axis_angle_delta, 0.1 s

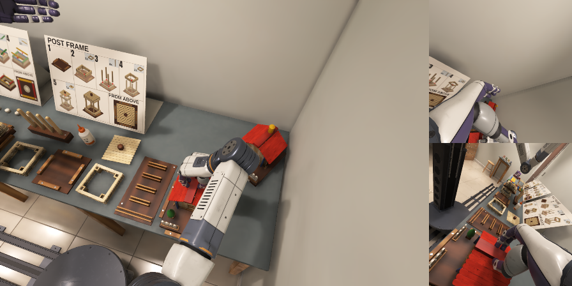R 540 -341 128, -4 4 -100, -22 97 5, 20, tips 15 28 124, 24 63 125, 6 64 125, -10 43 56, -22 42 51. L 548 37 542, 18 -98 1, -93 -17 33, 96, tips 15 12 123, 21 -106 124, 4 -106 125, -13 -107 122, -28 -104 102. Base. Camera 328 -521 766, 49 26 -83, 51 -86 3

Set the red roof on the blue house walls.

right position: 0.0 -0.1 -0.3; rotation: -0.30 0.95 0.00 3.2; gripper: 0.5; thumb: 0.0 0.8 -0.2; index: -0.1 -0.6 -0.2; middle: 0.1 -0.2 -0.1; ring: 0.0 -0.1 0.0; little: 0.1 0.0 0.0
left position: -0.1 0.0 0.0
base: 0.0 0.0 0.0
